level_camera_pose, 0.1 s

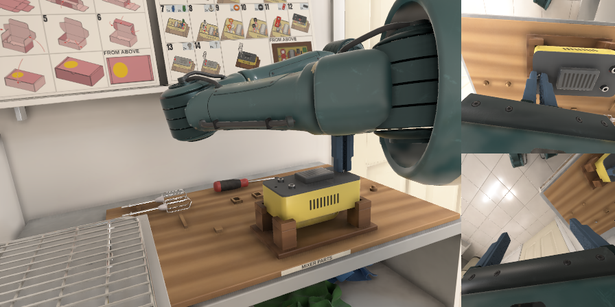R 485 -24 614, 0 100 0, -99 0 16, 110. L 209 197 606, 0 100 0, -98 0 -17, 7. Base. Camera 1213, -2 25 97, 100 9 0
R621494404500600500401500516110 L552549402500600500402500483007 B500500500

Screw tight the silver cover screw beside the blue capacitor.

L552550402500600500406500534000
